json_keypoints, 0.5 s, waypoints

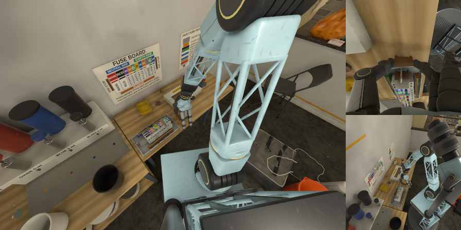R 461 83 51, -9 18 -98, -93 -38 2, 44, tips 0 -34 175, 30 109 170, 0 34 177, -30 112 167. Camera 10 193 757, 55 -8 -83, -15 -99 0
{"arm": {"points": [472.7, 61.4, 168.7, 491.1, 95.2, 50.5, 431.6, 70.8, 51.8], "thumb": [0.0, -34.0, 175.1], "index": [30.3, 109.1, 169.6], "middle": [0.0, 33.6, 177.5], "ring": [-30.3, 112.0, 167.2]}}

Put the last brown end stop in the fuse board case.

{"arm": {"points": [458.8, 110.4, 256.0, 454.4, 143.4, 138.1, 422.5, 105.7, 139.1], "thumb": [0.0, 4.0, 158.6], "index": [30.3, 108.1, 169.6], "middle": [0.0, -23.6, 146.6], "ring": [-30.3, 100.3, 173.8]}}
